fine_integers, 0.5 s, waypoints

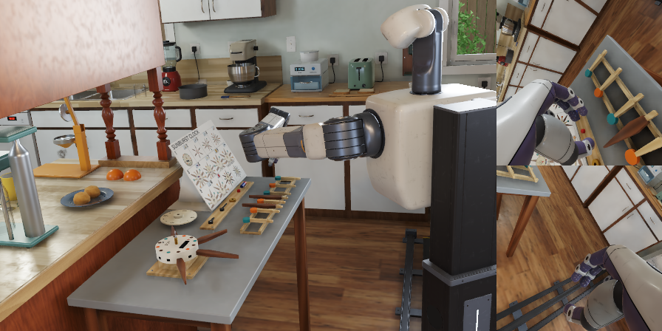R 500 -271 1016, 0 0 -100, 100 0 0, 33, tips 15 23 125, 23 70 126, 6 71 126, -10 40 66, -21 39 60. L 771 164 972, 20 30 -93, -82 57 1, 32, tips 15 -24 124, 24 -70 125, 6 -70 125, -10 -40 66, -21 -39 59. Base. Camera -1110 835 1593, 91 -28 -30, -31 -95 -8
50009,-27052,101559,22178,22200,32,3255,1457,2277,12456,2339,7011,12568,586,7052,12567,-982,4027,6590,-2149,3922,5968,77117,16359,97214,-13056,24828,2578,3153,1486,-2359,12423,2410,-6996,12519,643,-7028,12546,-966,-3992,6617,-2103,-3872,5927,0,0,0

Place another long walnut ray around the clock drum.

49982,-26986,101600,22176,22205,47,3304,1467,2264,12458,2338,7015,12566,583,7040,12564,-983,4030,6605,-2130,3922,5971,77508,16619,82813,-12706,24877,2453,3203,1501,-2318,12428,2412,-6941,12518,645,-6955,12537,-971,-3992,6626,-2161,-3870,5931,1,-7,2
